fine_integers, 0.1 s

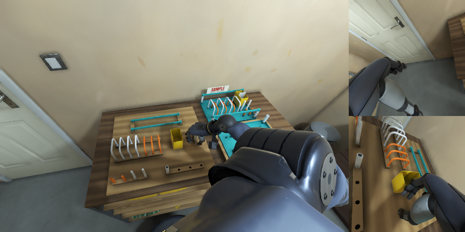R 326 -377 131, 1 0 -100, 93 36 1, 27, tips 14 25 125, 24 68 126, 6 68 125, -10 40 66, -21 39 59. L 392 317 430, 0 0 -100, -100 0 0, 96, tips 15 12 123, 21 -106 124, 4 -106 125, -13 -107 122, -28 -104 102. Base. Head -41 49. Camera 109 -52 759, 50 -44 -75, -66 -75 0
32577,-37745,13096,17670,25860,85,2715,1441,2544,12452,2392,6767,12564,606,6750,12543,-979,4019,6576,-2109,3915,5924,39212,31723,42964,-22213,22207,8,9600,1503,1200,12308,2111,-10568,12423,401,-10623,12529,-1256,-10689,12155,-2817,-10438,10222,0,0,0,-7216,8505

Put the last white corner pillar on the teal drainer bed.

32853,-31055,13188,17036,26388,105,2716,1455,2512,12459,2390,6847,12594,604,6757,12540,-984,4021,6562,-2159,3949,5892,39224,31737,42948,-22216,22213,-1,9600,1503,1200,12308,2111,-10568,12423,400,-10623,12529,-1256,-10689,12155,-2817,-10438,10222,-2,-3,-1,-7212,8505
